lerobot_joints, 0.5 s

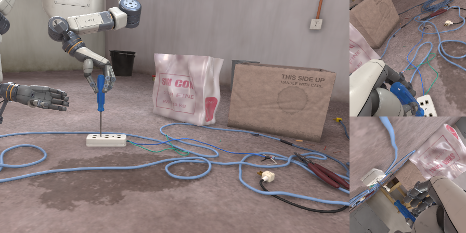R joints 26 20 -79 31 -5 66 -73, 391 -26 122, 74 67 3, -64 72 -28, 50, tips 15 14 124, 21 79 125, 4 79 125, -12 80 122, -27 82 109. L joints 50 11 -88 74 27 -112 163, 432 121 189, 24 11 -96, 6 -99 -10, 10, tips 15 -34 123, 21 -57 126, 4 -61 124, -13 -52 122, -28 -55 109. Torso joints 15. Camera 1246 157 329, -93 25 -26, 24 97 7
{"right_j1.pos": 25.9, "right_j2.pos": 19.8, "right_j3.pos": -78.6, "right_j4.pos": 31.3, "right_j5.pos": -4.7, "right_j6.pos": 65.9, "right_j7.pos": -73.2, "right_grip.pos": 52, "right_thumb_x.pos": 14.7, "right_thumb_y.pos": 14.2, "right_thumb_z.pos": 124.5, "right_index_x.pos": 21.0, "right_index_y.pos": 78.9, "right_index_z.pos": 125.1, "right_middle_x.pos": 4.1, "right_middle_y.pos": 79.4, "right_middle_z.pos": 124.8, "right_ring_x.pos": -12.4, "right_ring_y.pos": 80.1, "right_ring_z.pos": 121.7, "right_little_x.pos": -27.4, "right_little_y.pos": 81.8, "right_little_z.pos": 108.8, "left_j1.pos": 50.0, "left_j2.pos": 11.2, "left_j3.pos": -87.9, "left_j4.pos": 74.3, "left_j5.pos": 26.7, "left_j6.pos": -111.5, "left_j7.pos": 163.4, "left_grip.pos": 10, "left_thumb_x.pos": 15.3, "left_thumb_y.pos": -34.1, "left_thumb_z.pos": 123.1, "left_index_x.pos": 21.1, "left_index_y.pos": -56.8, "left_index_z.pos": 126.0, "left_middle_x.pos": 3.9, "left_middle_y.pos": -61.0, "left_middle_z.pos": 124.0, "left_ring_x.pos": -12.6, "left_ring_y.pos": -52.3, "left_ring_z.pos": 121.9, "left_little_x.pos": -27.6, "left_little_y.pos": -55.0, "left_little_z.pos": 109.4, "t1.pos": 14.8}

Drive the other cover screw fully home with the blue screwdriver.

{"right_j1.pos": 25.9, "right_j2.pos": 19.2, "right_j3.pos": -78.7, "right_j4.pos": 29.9, "right_j5.pos": -4.7, "right_j6.pos": 66.5, "right_j7.pos": -73.3, "right_grip.pos": 52, "right_thumb_x.pos": 14.8, "right_thumb_y.pos": 14.0, "right_thumb_z.pos": 124.7, "right_index_x.pos": 21.0, "right_index_y.pos": 79.1, "right_index_z.pos": 125.1, "right_middle_x.pos": 4.1, "right_middle_y.pos": 79.6, "right_middle_z.pos": 124.8, "right_ring_x.pos": -12.4, "right_ring_y.pos": 79.9, "right_ring_z.pos": 121.7, "right_little_x.pos": -27.4, "right_little_y.pos": 81.8, "right_little_z.pos": 108.8, "left_j1.pos": 55.9, "left_j2.pos": 29.1, "left_j3.pos": -106.0, "left_j4.pos": 99.4, "left_j5.pos": 12.1, "left_j6.pos": -89.2, "left_j7.pos": 145.0, "left_grip.pos": 1, "left_thumb_x.pos": 17.9, "left_thumb_y.pos": -63.1, "left_thumb_z.pos": 110.1, "left_index_x.pos": 19.9, "left_index_y.pos": -42.1, "left_index_z.pos": 119.9, "left_middle_x.pos": 4.9, "left_middle_y.pos": -45.0, "left_middle_z.pos": 115.9, "left_ring_x.pos": -12.6, "left_ring_y.pos": -52.0, "left_ring_z.pos": 121.9, "left_little_x.pos": -27.9, "left_little_y.pos": -55.8, "left_little_z.pos": 109.4, "t1.pos": 16.1}
